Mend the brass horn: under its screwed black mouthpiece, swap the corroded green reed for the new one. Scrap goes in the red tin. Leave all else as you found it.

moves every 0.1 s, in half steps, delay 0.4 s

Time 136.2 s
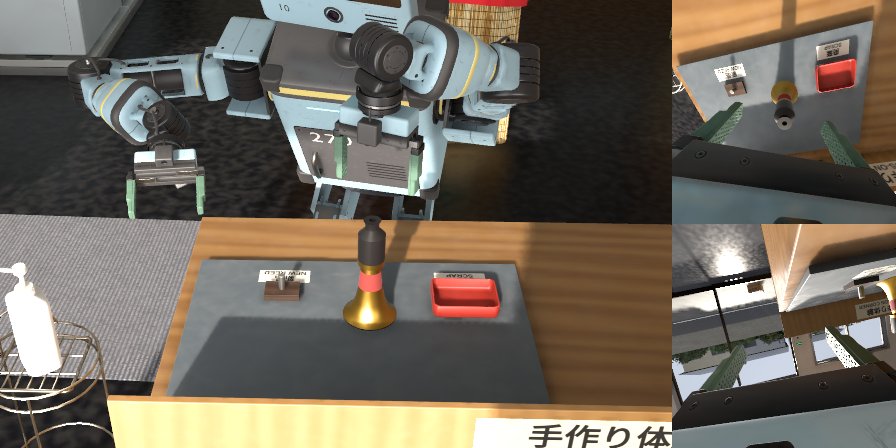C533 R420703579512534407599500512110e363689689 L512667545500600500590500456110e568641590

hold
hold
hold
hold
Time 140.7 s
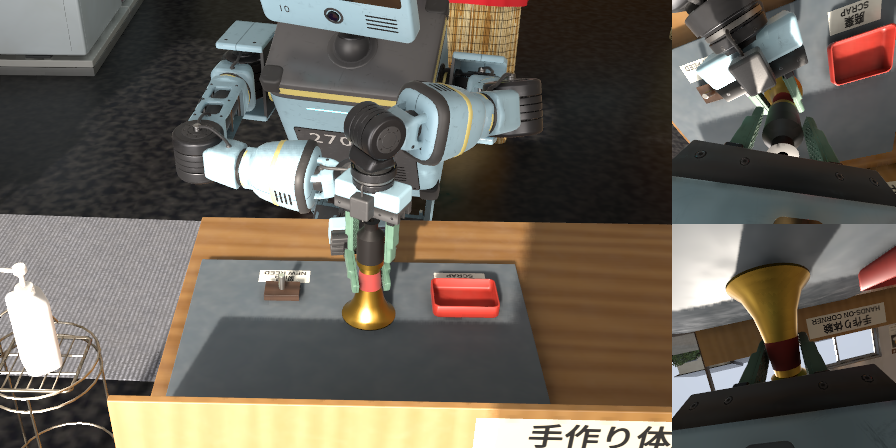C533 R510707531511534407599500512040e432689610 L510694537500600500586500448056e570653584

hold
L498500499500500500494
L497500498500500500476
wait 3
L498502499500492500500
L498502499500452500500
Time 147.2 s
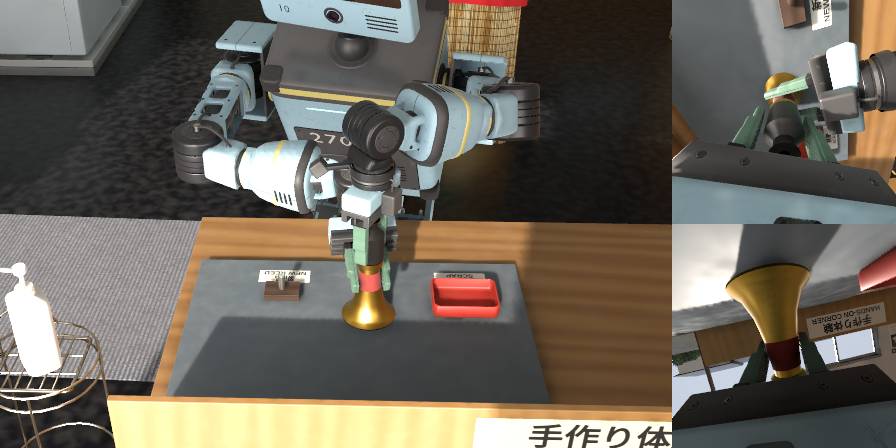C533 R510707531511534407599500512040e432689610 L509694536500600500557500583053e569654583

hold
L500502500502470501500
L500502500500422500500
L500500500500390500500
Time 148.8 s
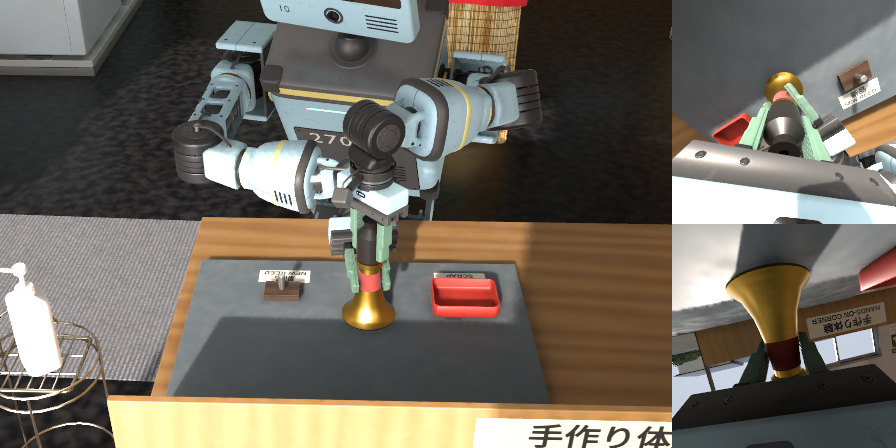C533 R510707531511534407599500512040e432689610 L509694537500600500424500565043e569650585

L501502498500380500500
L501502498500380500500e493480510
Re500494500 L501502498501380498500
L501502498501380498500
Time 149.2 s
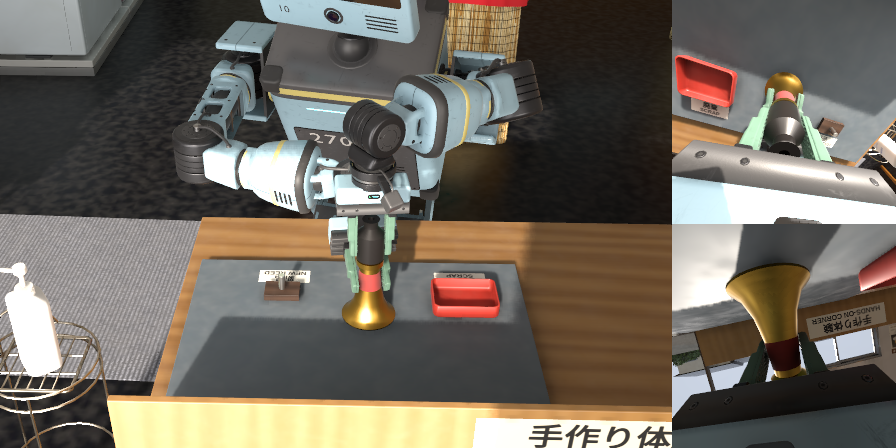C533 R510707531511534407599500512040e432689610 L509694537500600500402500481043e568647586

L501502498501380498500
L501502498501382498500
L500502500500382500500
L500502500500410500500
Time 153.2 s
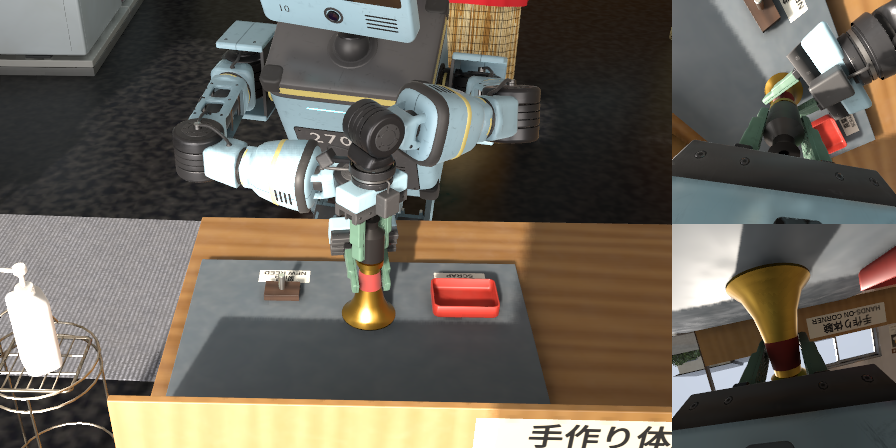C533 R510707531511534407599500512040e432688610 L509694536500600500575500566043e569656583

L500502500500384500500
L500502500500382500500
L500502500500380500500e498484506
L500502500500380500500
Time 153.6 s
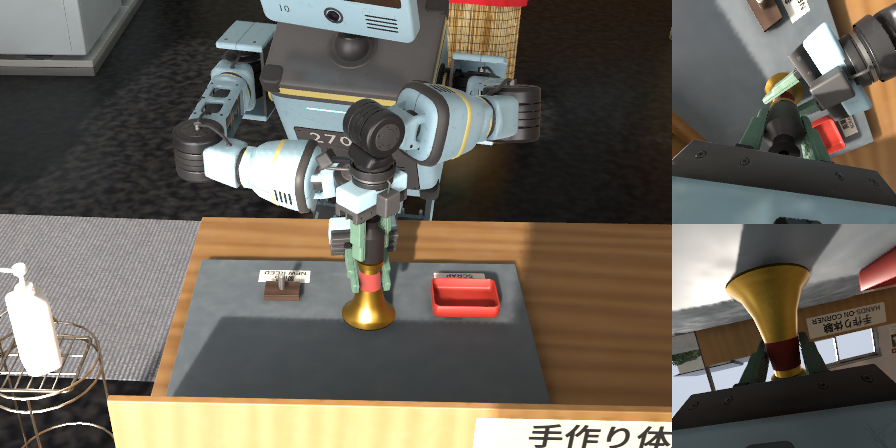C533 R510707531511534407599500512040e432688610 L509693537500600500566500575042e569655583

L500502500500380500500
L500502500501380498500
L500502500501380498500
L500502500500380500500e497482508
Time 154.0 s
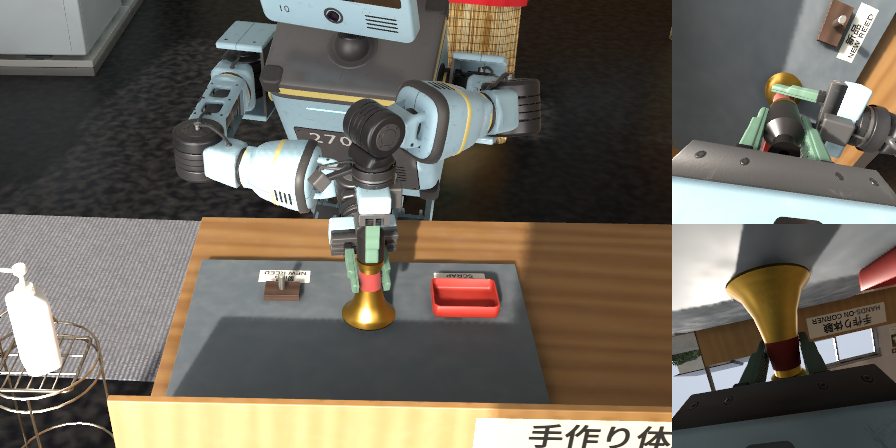C533 R510707531511534407599500512040e432688610 L509693536500600500484500599042e569652584

L500502500500380500500
L500502500501380498500
L500502500501380498500
L500502500500380500500
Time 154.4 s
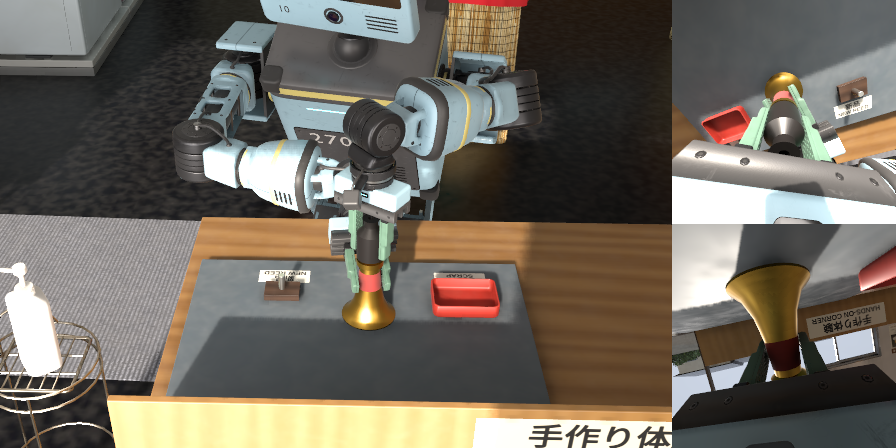C533 R510707531511534407599500512040e432688610 L509693536500600500413500549042e569650585

L500502500501380498500
L500502500503382500500e490482510
L500502500500382500500
L500502500501380498500
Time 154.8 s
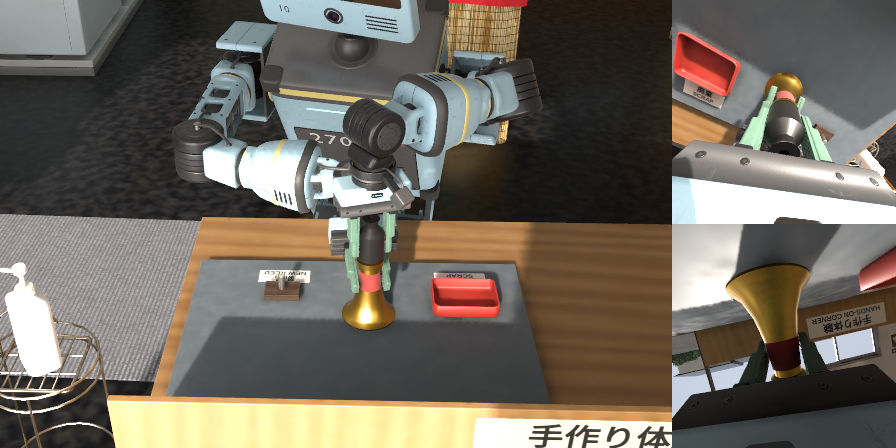C533 R510707531511534407599500512040e432688610 L509693536500600500407500463042e568647587

L500502500503380500500
L500502500502388501500
L500502500500430500500
L500502500502474501500
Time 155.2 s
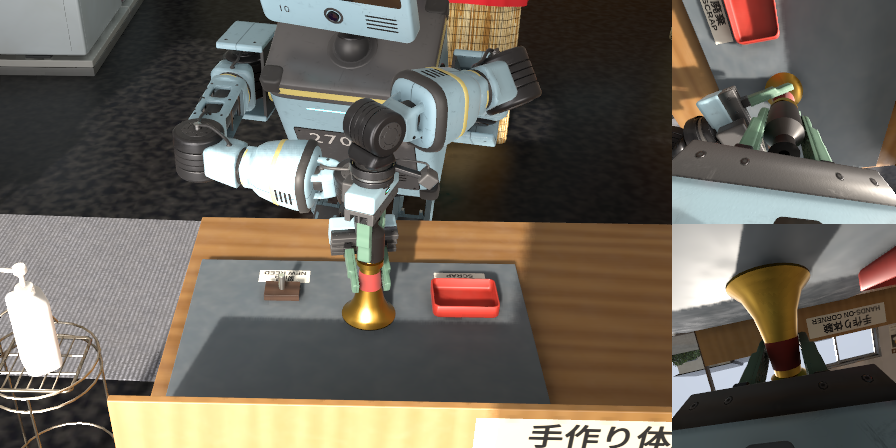C533 R510707531511534407599500512040e432688610 L509693536500600499471499404042e566643589

hold
hold
L498502499502502501510
hold
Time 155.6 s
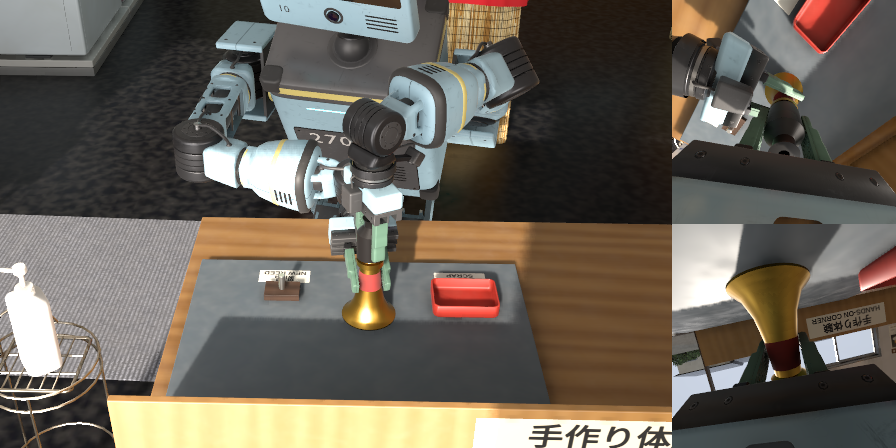C533 R510707531511534407599500512040e432688610 L509693537500600499543499410042e565640590

hold
L501498498500500500500
L501500498500508500500
L500500500500550500500e509516489
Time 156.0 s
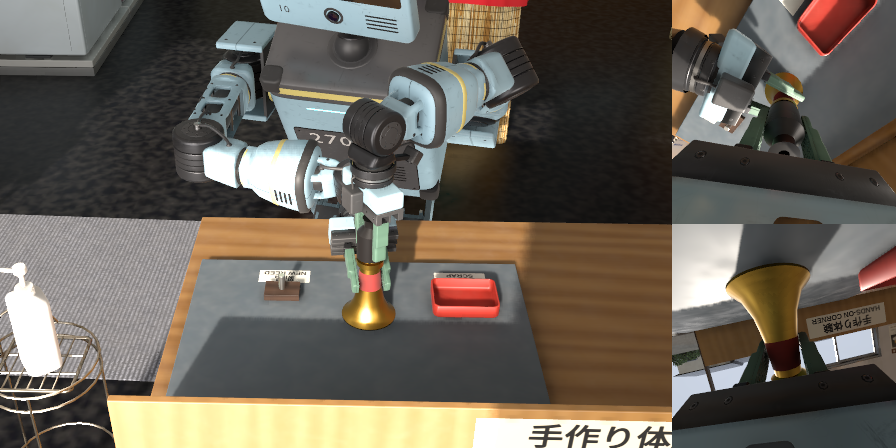C533 R510707531511534407599500512040e432688610 L509693537500600500545500411048e565640590

L500500500500594500500
L501502498500612500500
L501500498500616500500
L500500500500618500500
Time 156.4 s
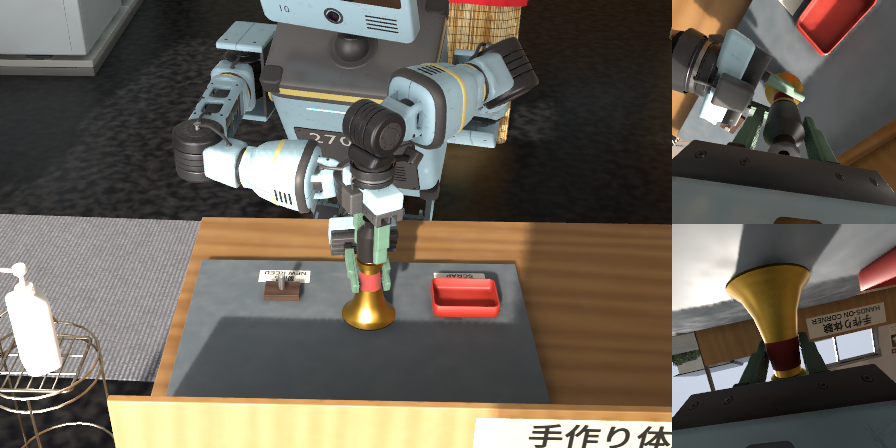C533 R510707531511534407599500512040e432688610 L509693536500600500543500410052e565641590

L500500500500620500500
L498502499500620500500
L501502498502618501500e504510495
L501500498502618501500
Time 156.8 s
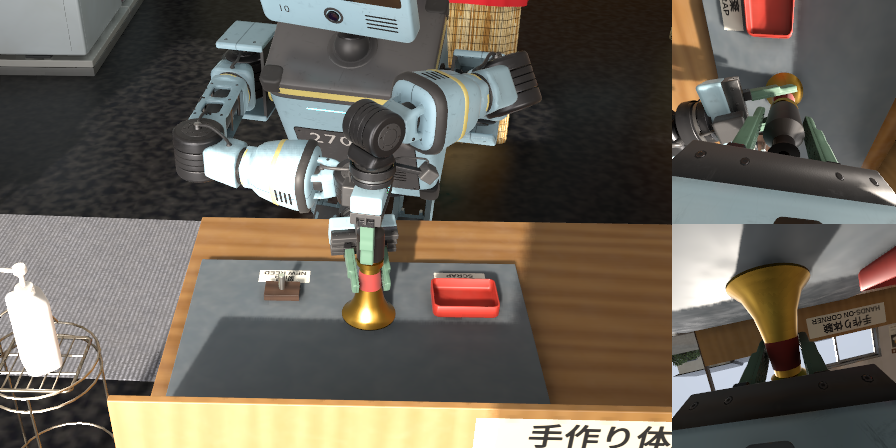C533 R510707531511534407599500512040e432688610 L509693536500600500468500405052e567645587

L500500500499618502500
L498502499499618502500
L498500499500618500500
L500500500500614500500e501506498
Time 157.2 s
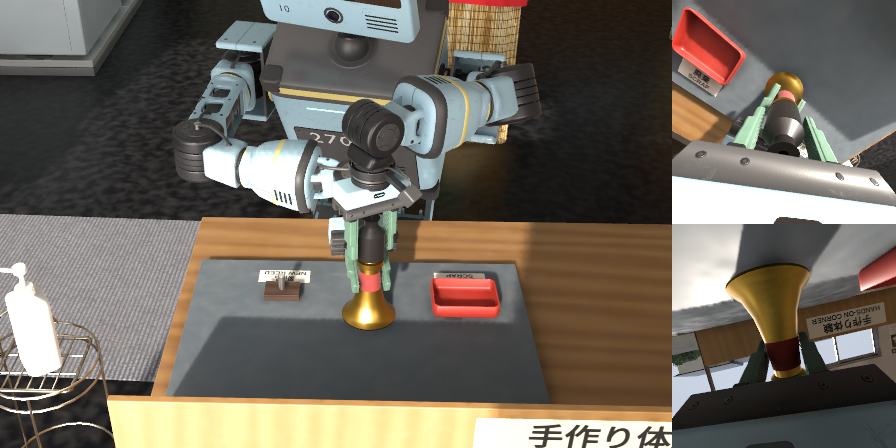C533 R510707531511534407599500512040e432688610 L509693536500600500406500466052e568648586

L500502500500610500500
L501500498500610500500e501506498
L500500500500614500500
L500500500500618500500
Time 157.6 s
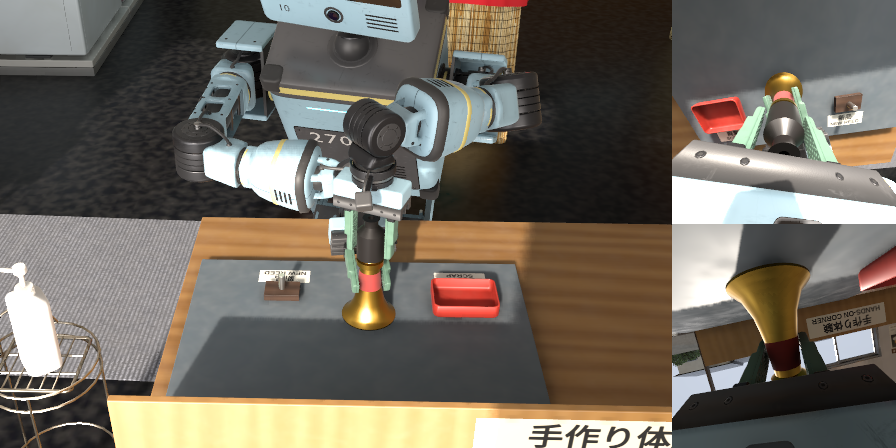C533 R510707531511534407599500512040e432688610 L509693536500600500414500551052e569651584

L500502500502618501500
L500502497502618501500e498504499
L500500497500618500500
L500498500500618500500
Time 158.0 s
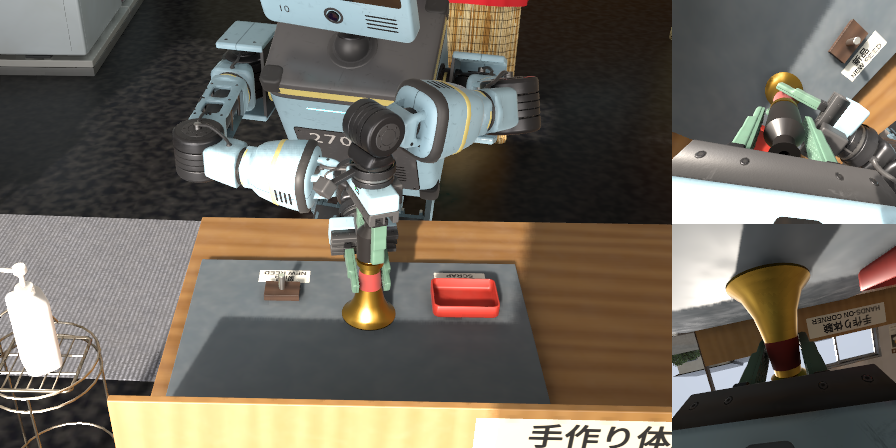C533 R510707531511534407599500512040e432688610 L509693537500600500480500598052e569653584

L500500500500616500479
L501502498500578500500
L500502500500532500500
hold
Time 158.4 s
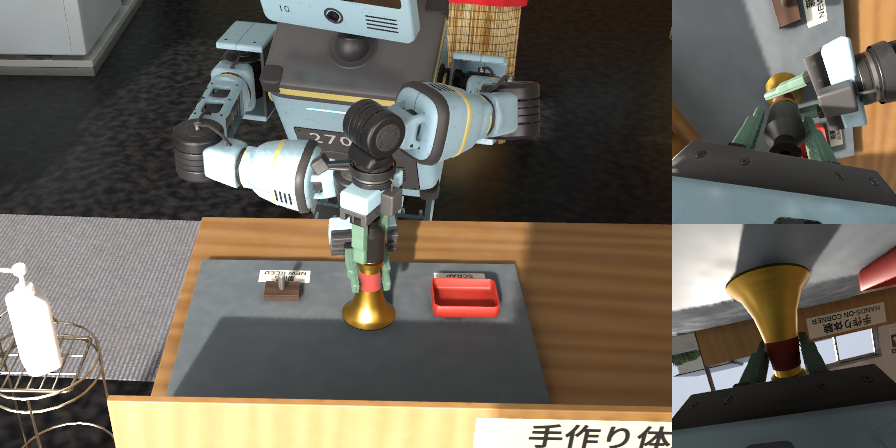C533 R510707531511534407599500512040e432688610 L509693536500600500563500577052e569654583

L498502499500496500500
L498502499500460500500
L498502499500414500500
L498502499500388500500
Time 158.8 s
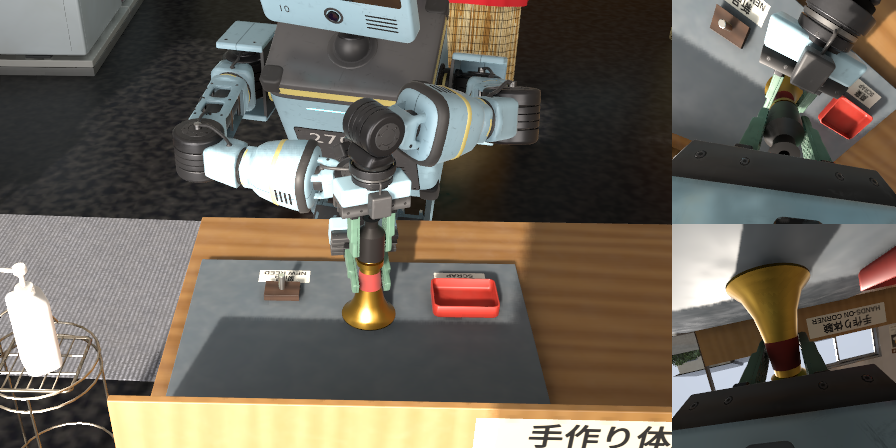C533 R510707531511534407599500512040e432688610 L509693537500600500595500530043e569656583

L500500500500380500500e501486506
L500502500500380500500
L500502500500382500500
L500502500500380500500
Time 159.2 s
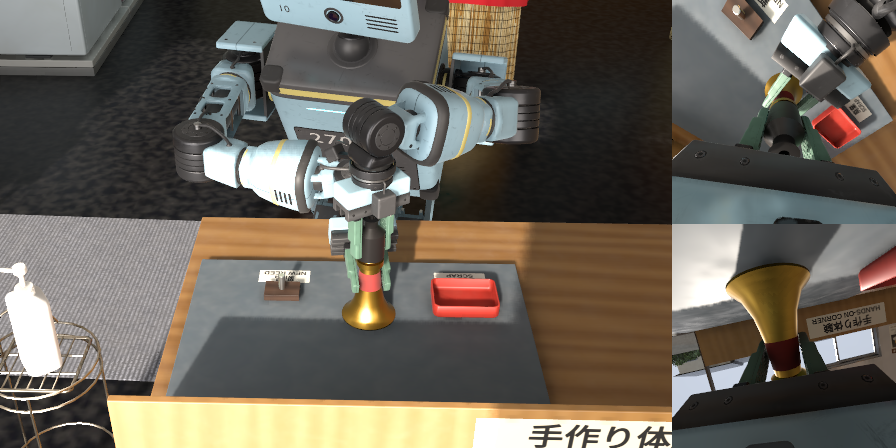C533 R510707531511534407599500512040e432688610 L509693537500600500581500558042e569656583

L500502500500380500500
L500502500500382500500e498482506
L500502500501382498500
L500502500501380498500
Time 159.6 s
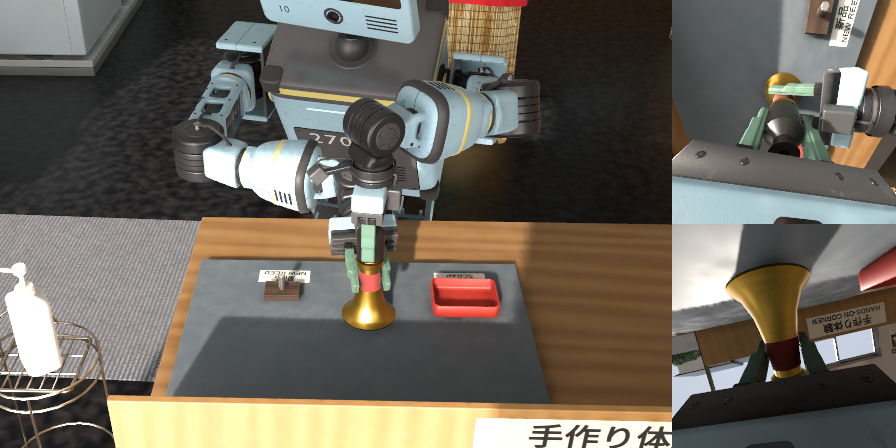C533 R510707531511534407599500512040e432688610 L509693536500600500495500600042e569653584

L500502500500380500500
L500502500501380498500
L500502500501382498500
L500500500501382498500e493482510
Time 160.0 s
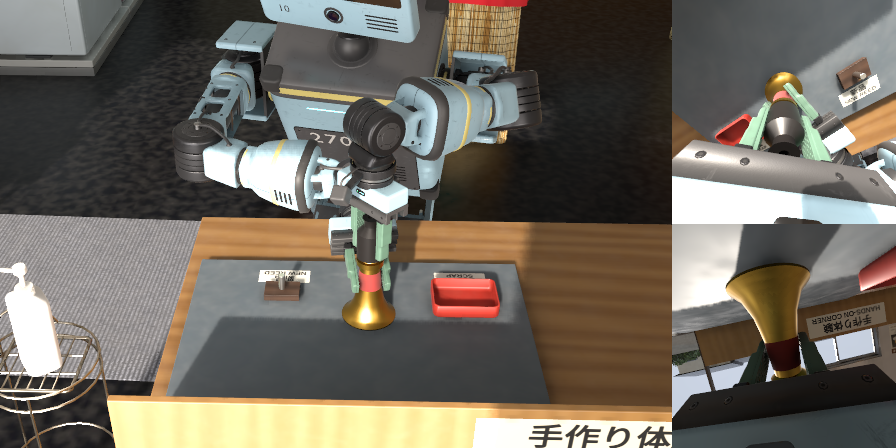C533 R510707531511534407599500512040e432688610 L509693536500600500426500567042e569650585

L500500500501380498500
L500498500501380498500
L500496500500382500500
L500496500500380500500
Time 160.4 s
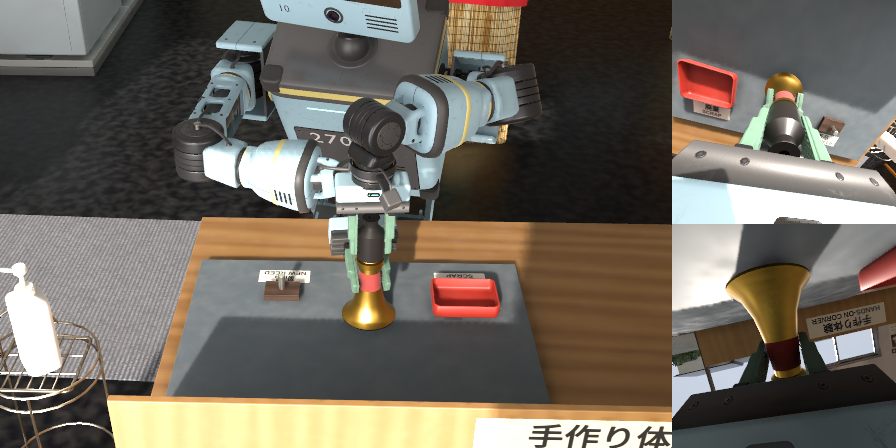C533 R510707531511534407599500512040e432688610 L509693536500600500401500485042e568648586

L500494500502384501500
L500494500502422501500
L500498500501468498500
hold
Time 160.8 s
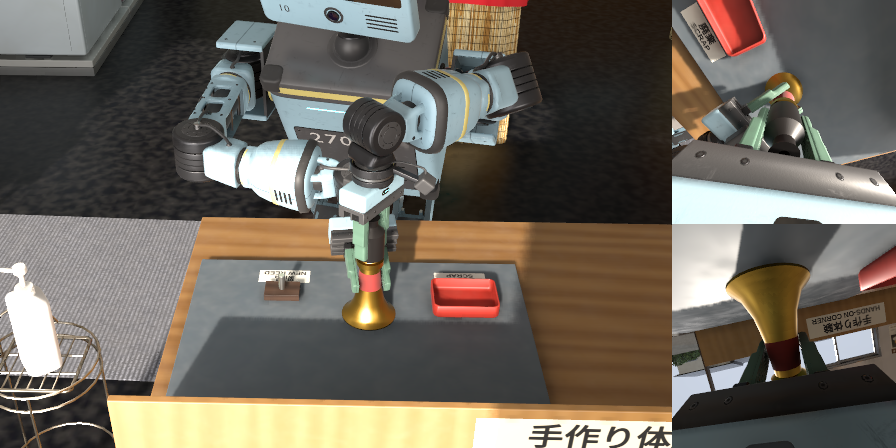C533 R510707531511534407599500512040e432688610 L509693536500600499450500414042e567644588

L500500497500500500500
hold
L501482498
L501460498
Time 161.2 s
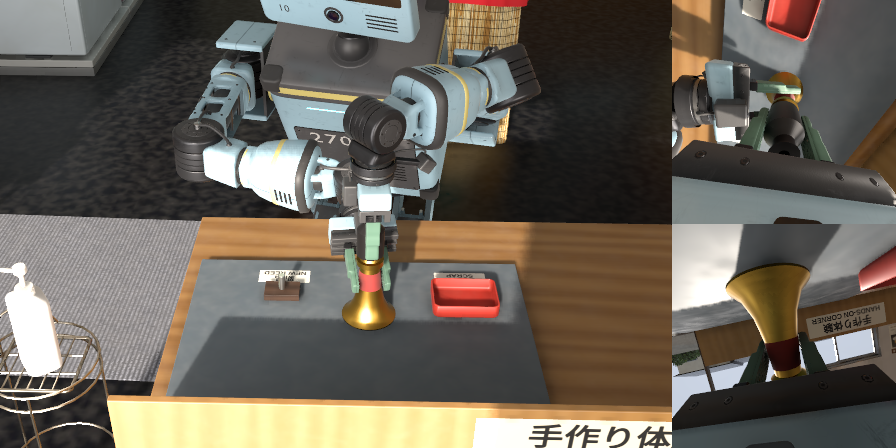C533 R510707531511534407599500512040e432688610 L509692537500600500505500400042e566642589

L513442490500502500500
L533436477500504500500
L557456458500506500500
L577490446500508500500
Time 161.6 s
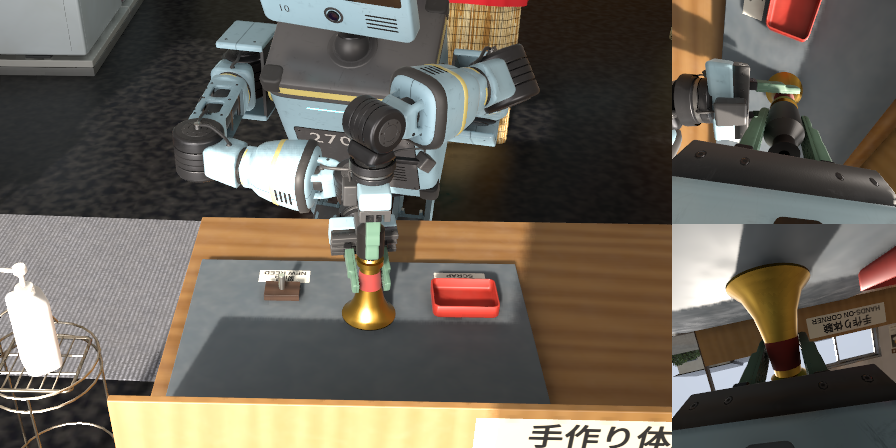C533 R510707531511534407599500512040e432688610 L509691536500600500506500400042e565642589

L578530444500510500500
L569556449500510500500
L552580462498508499500
L535594477498508499500
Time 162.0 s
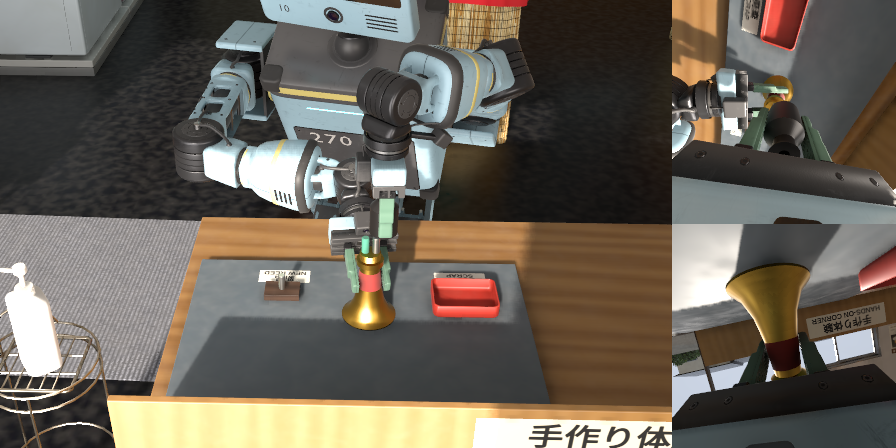C533 R510707531511534407599500512040e432688610 L516679532500600500503500400042e564641590

L521602486
L512604491
L505592496
L501572498
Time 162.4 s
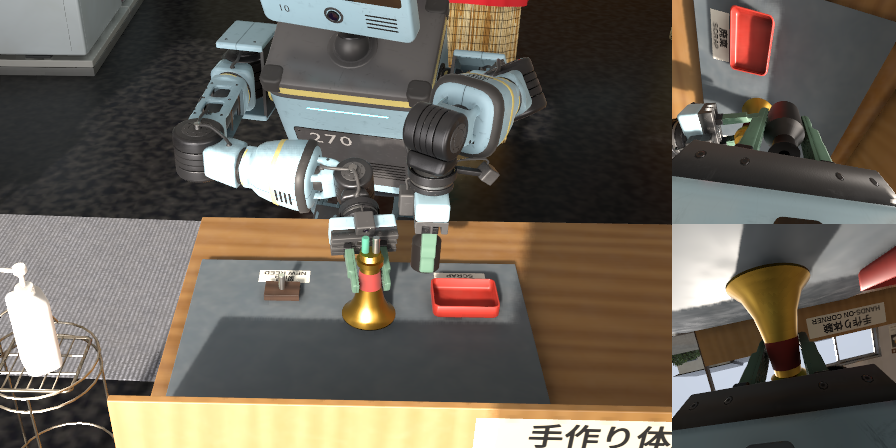C533 R510707531511534407599500512040e432688610 L531689521500600500496500400042e570648586

L500542500
hold
L500500500
hold
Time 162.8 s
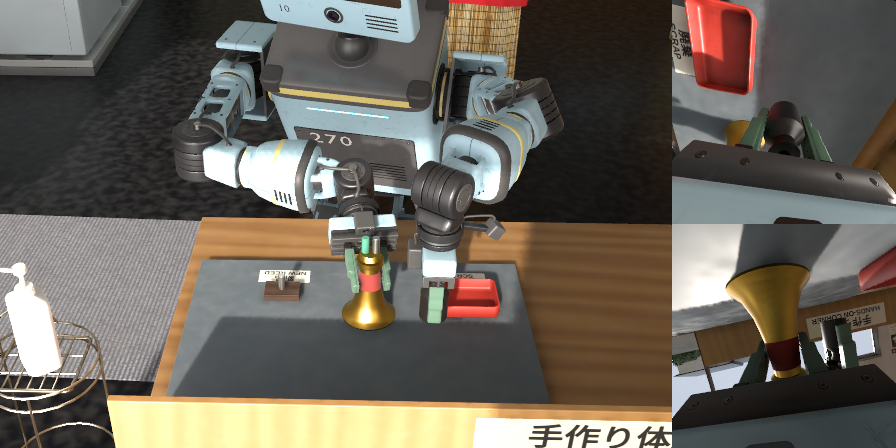C533 R510707531511534407599500512040e432688610 L534713519500600500494500400042e577657583

hold
L500514500
L500530500
L500534500
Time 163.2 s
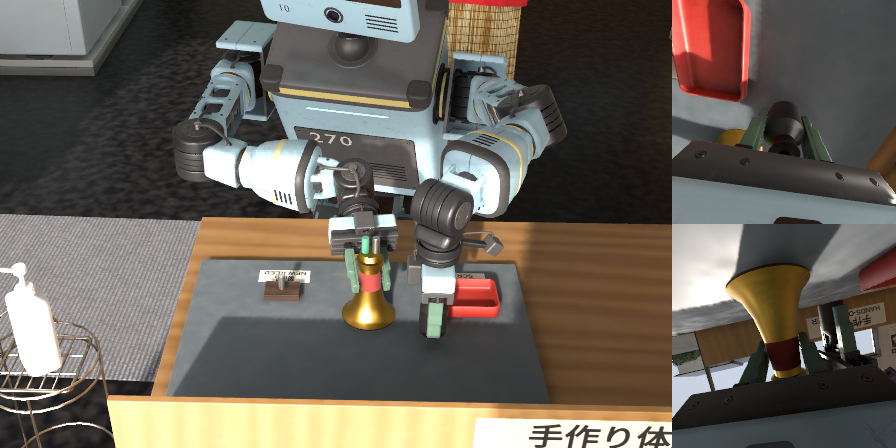C533 R510707531511534407599500512040e432688610 L534716519500600500494500400042e578658582

L501526498500500500517
L501514498
hold
hold
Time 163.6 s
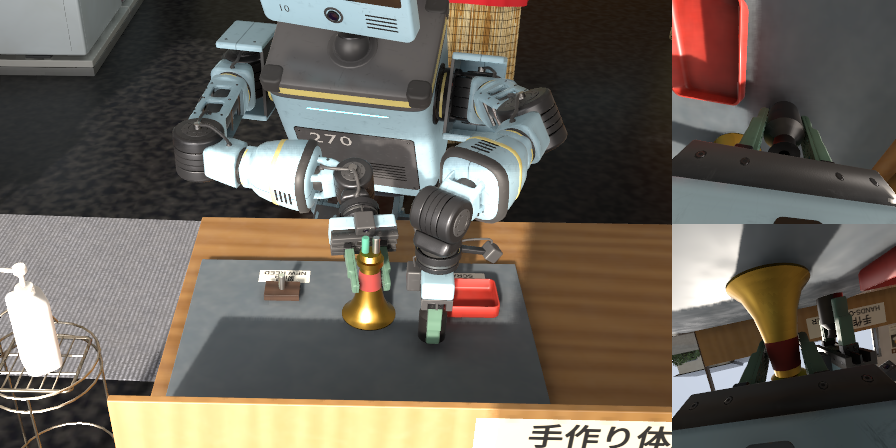C533 R510707531511534407599500512040e432688610 L534720519500600500494500400042e578659582

hold
hold
L498468499
L498432499
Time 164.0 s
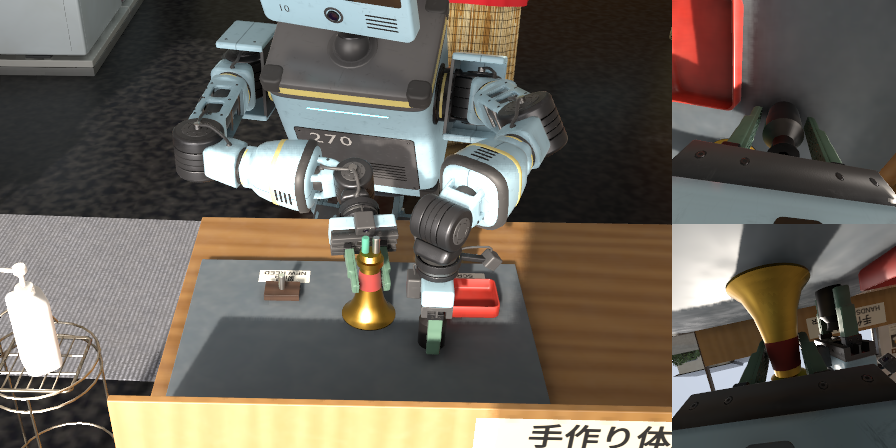C533 R510707531511534407599500512040e432688610 L534723519500600500494500400059e578661582

L498406499
L500400500500500500497
L496394502
L490394507501500498492
L478398516501498498500
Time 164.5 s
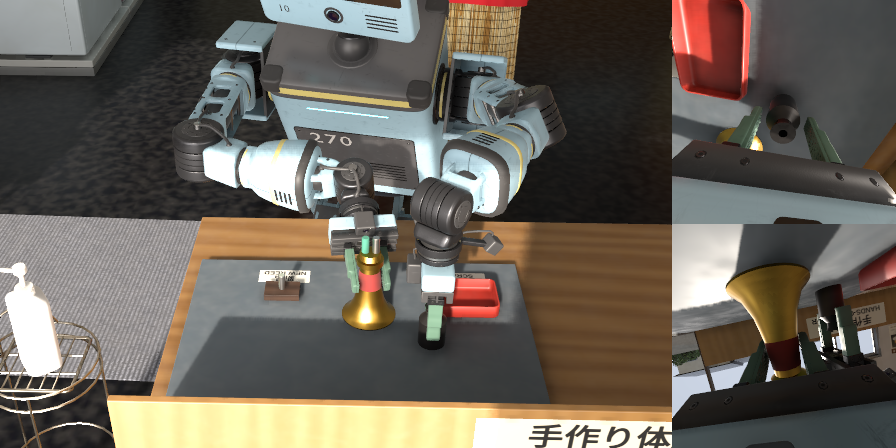C533 R510707531511534407599500512040e432688610 L534710519500600500494500400059e577656583

L461410525500496500492
L441436541500496500500
L427464553500496500494
L423488554
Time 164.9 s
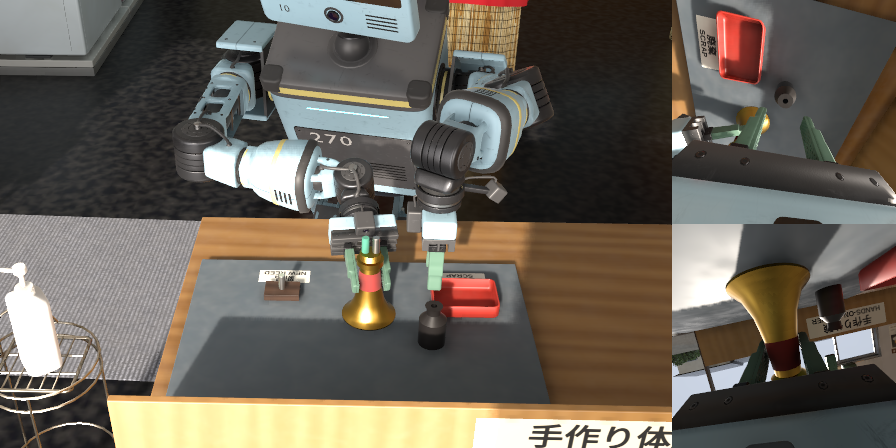C533 R510707531511534407599500512040e432688610 L532690520500600500494500400048e572650585

L430506549502498501500e484482511
L449518534502498501500
L470520520500498500500
L488514509
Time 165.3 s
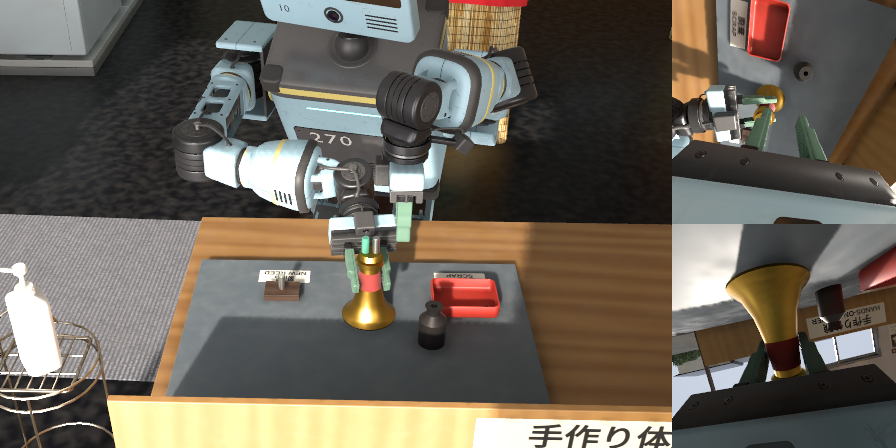C533 R510707531511534407599500512040e432688610 L517678531500600499497499400034e565642589

hold
hold
hold
L493514500502500501496
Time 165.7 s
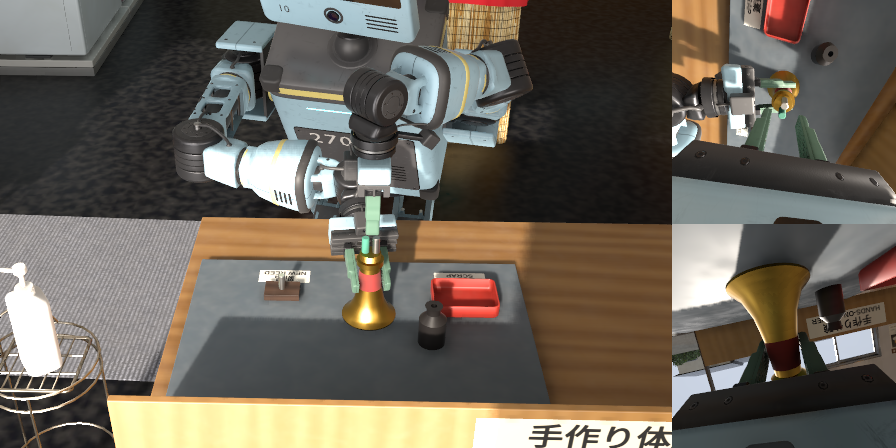C533 R510707531511534407599500512040e432688610 L509681537500600500498500400034e563641590

L484528501500500500492
L484536501500500500500
L490536500500500500497
L498536499
L500532500
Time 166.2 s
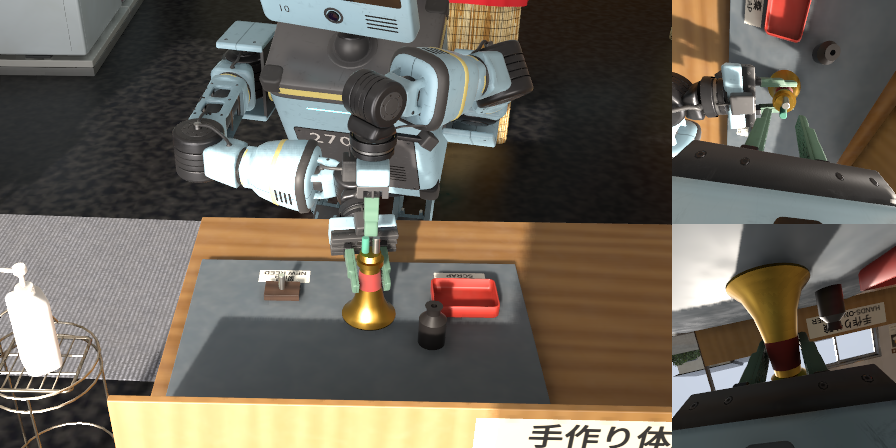C533 R510707531511534407599500512040e432688610 L509682537500600500498500400032e563641590

L500518500
hold
hold
L500500500500500500476
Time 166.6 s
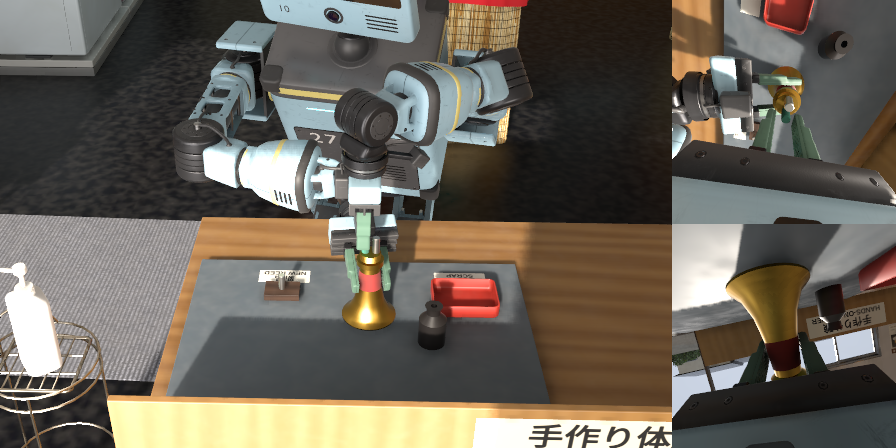C533 R510707531511534407599500512040e432688610 L506690537500600500498500400023e563644588

hold
hold
hold
hold
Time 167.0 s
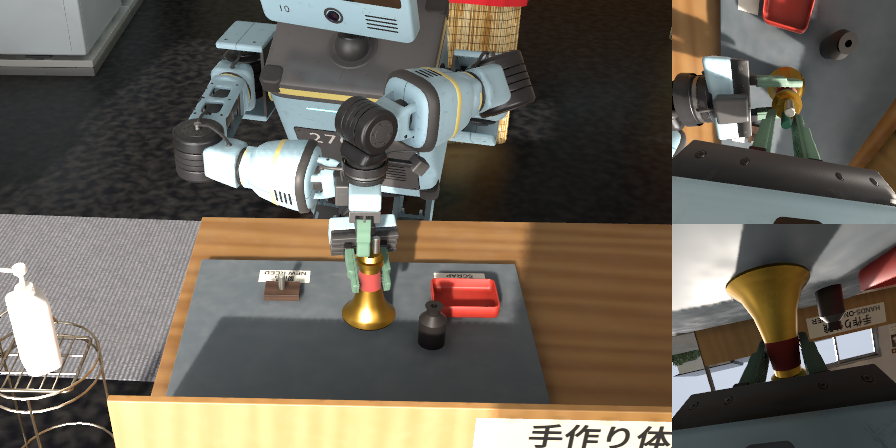C533 R510707531511534407599500512040e432688610 L506692537500600500498500400023e564644588

hold
L500482500
L503460500
L520444503500506500500
L542442507500512500500
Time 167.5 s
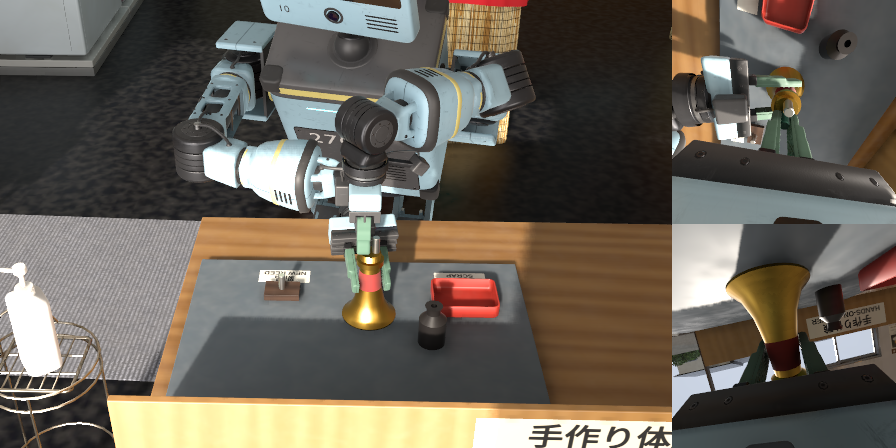C533 R510707531511534407599500512040e432688610 L506692537500600500498500400010e564644588

L571460509500516500500
L593482510500518500500
L599500513503520500500
L597512514503520500500e597516511
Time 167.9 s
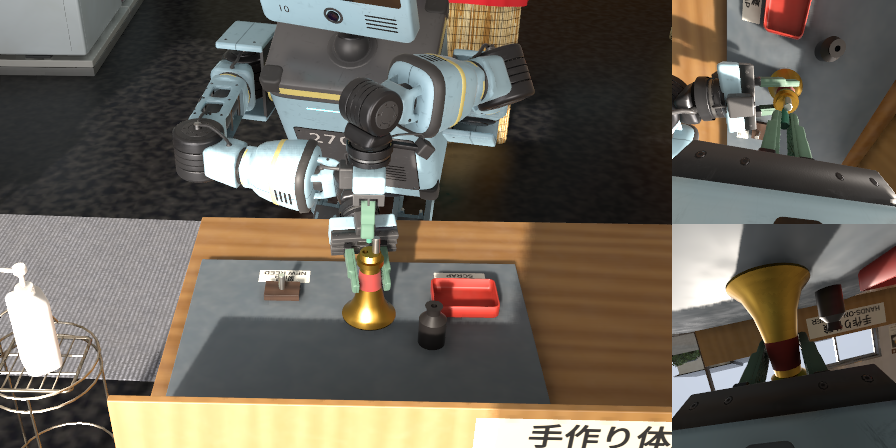C533 R511707531512534407599500512040e432688610 L511682538500600500493500400010e566641590

L592528515500518500500e596526510
L586546513500518500500e590534511
L570564511500520500500e578548504
L554580508501518498500e564556501
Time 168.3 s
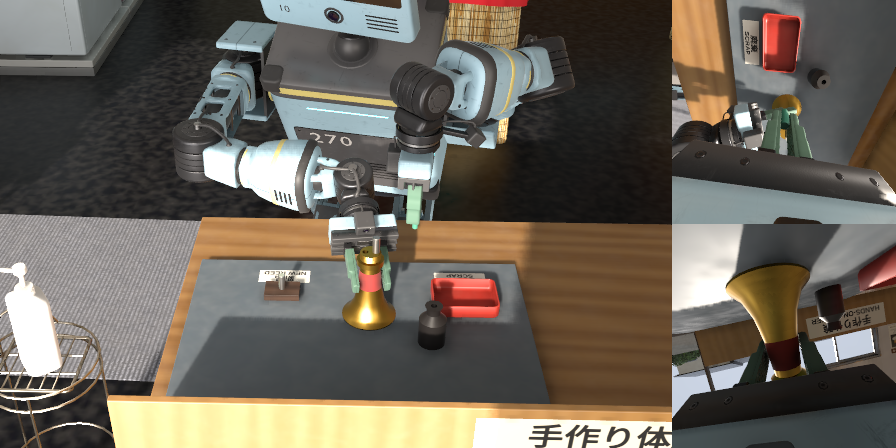C533 R511707531512534407599500512040e432688610 L529680540500600500481500402010e581640592

L536592505501512498500e546550500
L522594501e534542501
L510578500500500500500e520532497
L504560501e510520497
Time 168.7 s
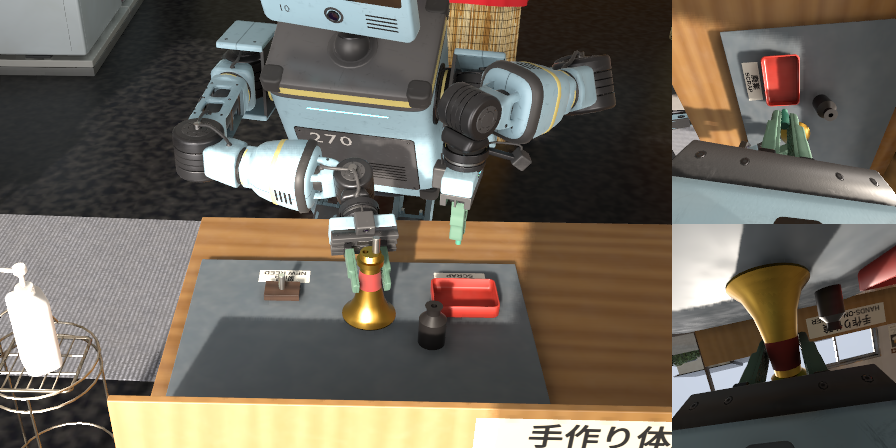C533 R511707531512534407599500512040e432688610 L546691542500600500467500406010e601647594

L500534500
hold
hold
hold
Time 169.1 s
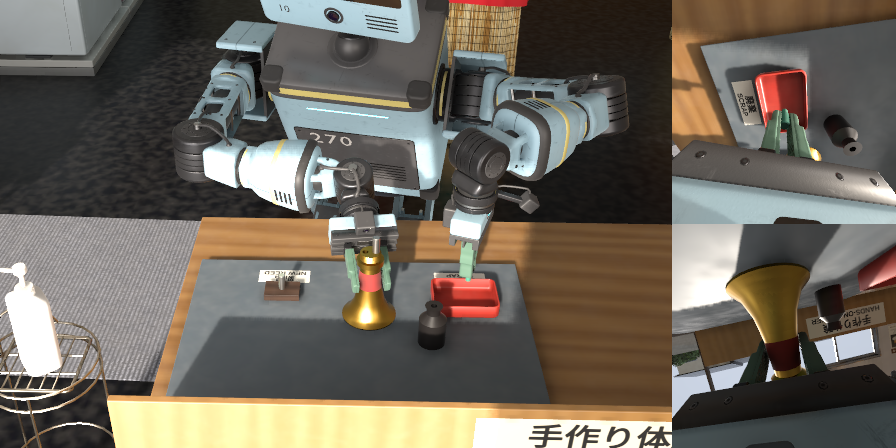C533 R511707531512534407599500512040e432688610 L550709543500600500464500407010e608657593

L500520500
L500538500
L500538500
L500526500500500500514
hold
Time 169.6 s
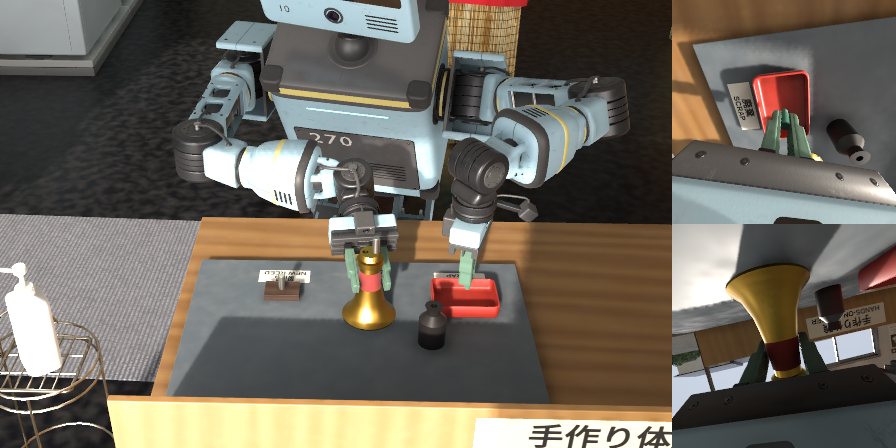C533 R511707531512534407599500512040e432688610 L550712543500600500464500407010e609658593

L500504500
hold
hold
hold
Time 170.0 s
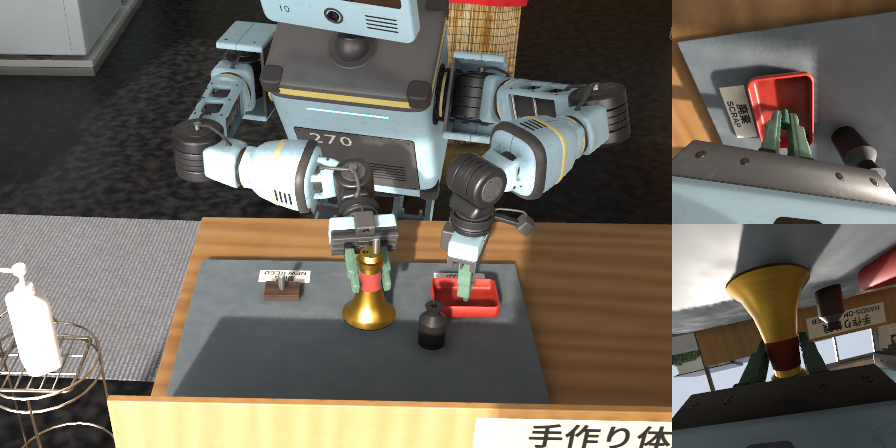C533 R511707531512534407599500512040e432688610 L550719543500600500464500407016e609661592

L501470498
L501438498
L498414499
L494404498
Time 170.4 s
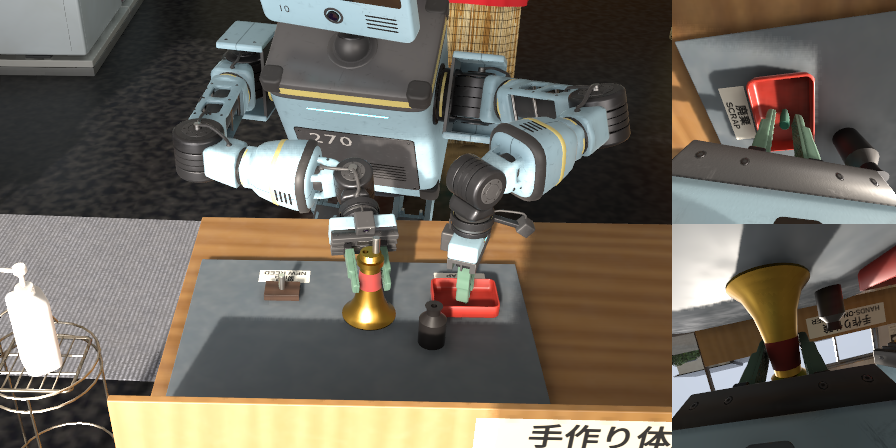C533 R511707531512534407599500512040e432688610 L550720543500600500464500407024e609661592

L483400499500502500500e474454505
L466406502500504500500
L444420505500504500500
L425436506500506500503
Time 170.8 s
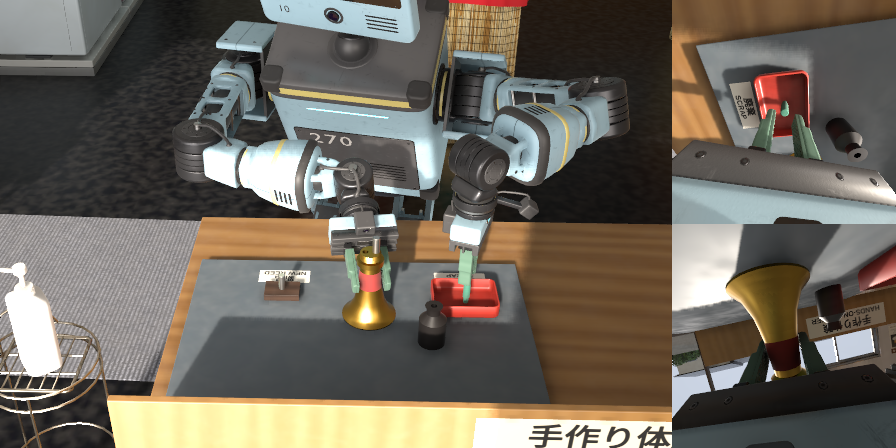C533 R511707531512534407599500512040e432688610 L550708543500600500464500407024e608657593

L412452506500506500500
L404466507500506500500
L400480506500508500500
L398488508500508500500
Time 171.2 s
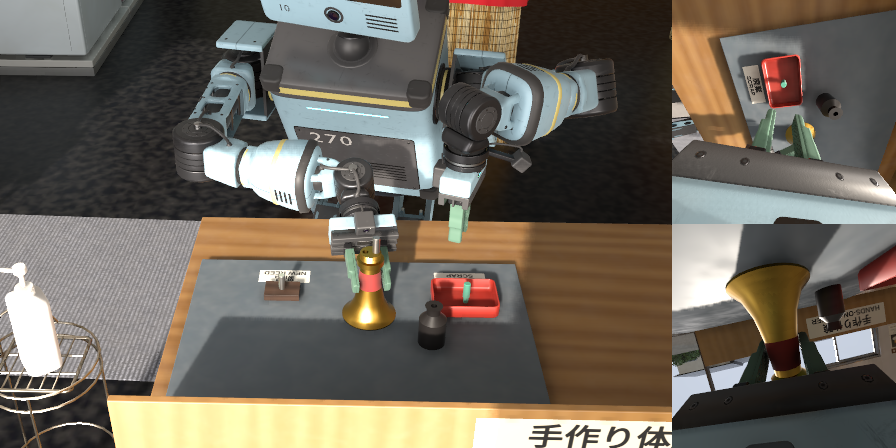C533 R511707531512534407599500512040e432688610 L543688544500600500462500407024e600648593

L398496508500506500500e411490495
L397502507500506500504
L397508507500506500500
L398516508499508502504
